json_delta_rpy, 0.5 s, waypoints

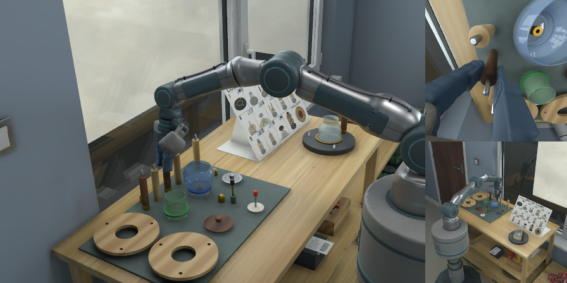R 785 143 107, 6 13 -99, -93 38 -1, 23. Base. Camera -190 1222 946, 52 -72 -46, -82 -57 -4

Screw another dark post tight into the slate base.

{"arm": {"position": {"x": -6.6, "y": -13.4, "z": 148.0}, "rotation": {"roll": 0.0, "pitch": 0.1, "yaw": 0.0}, "grip": 0.00}}
